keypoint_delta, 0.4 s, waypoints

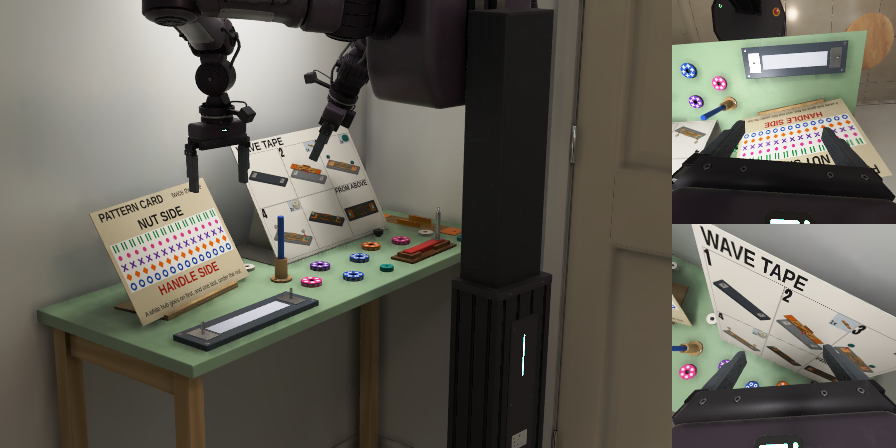R -37 483 2429, -39 90 21, 18 -15 97, 110. L -232 472 2018, 0 100 0, -74 0 -68, 110. Base. Camera 732, 0 27 96, 100 0 0

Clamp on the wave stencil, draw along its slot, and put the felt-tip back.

R613486571534507481610538457 L501500500499500500499500500 B500500500
